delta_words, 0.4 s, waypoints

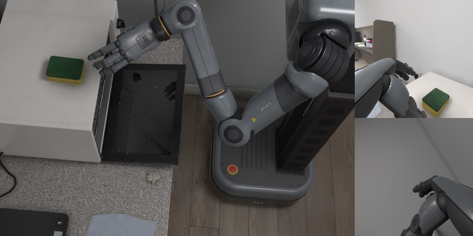R -39 927 1001, -64 14 -76, -73 -43 54, 96, tips 17 -13 122, 29 106 124, 6 107 125, -18 107 121. L -134 1049 699, -68 71 18, 51 27 82, 96, tips 17 10 123, 29 -102 124, 6 -103 124, -18 -103 121. Camera 2312, 4 90 43, 100 -4 0

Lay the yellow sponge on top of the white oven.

done
